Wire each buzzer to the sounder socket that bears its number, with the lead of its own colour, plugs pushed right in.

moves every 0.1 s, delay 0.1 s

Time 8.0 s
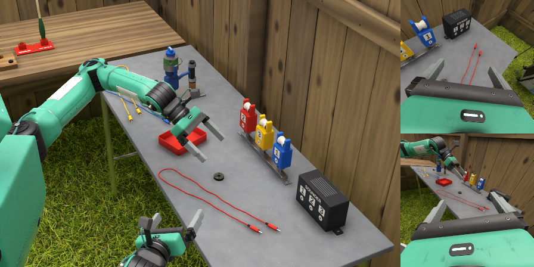C534 R489733504536507593588463469110e430809427 L512743583571560463454500411110e412729671

hold
L501500497500500500460
L507505492500502500460
L515511485501503500460
L525518477501505500464
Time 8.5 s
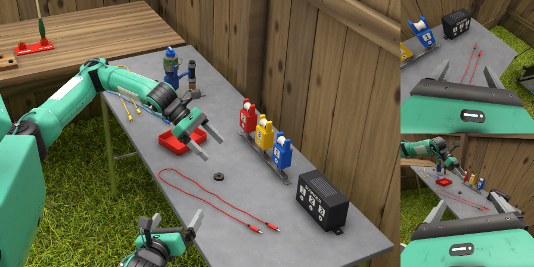C534 R489733504536507593588463469110e430809427 L514744581570560462453500412065e416729669

L531523471500506500500
L534526468500506500500
L534526467500506500500
L534525468500507500500e537505473
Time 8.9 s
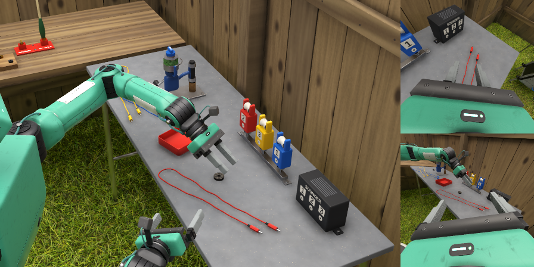C534 R490733504536507593588463469110e430809427 L526753571567561458447500416040e428731663

L534525468501507500500e537506472
L534525469501506500500
L531524471500506500500
L524518478500505500500
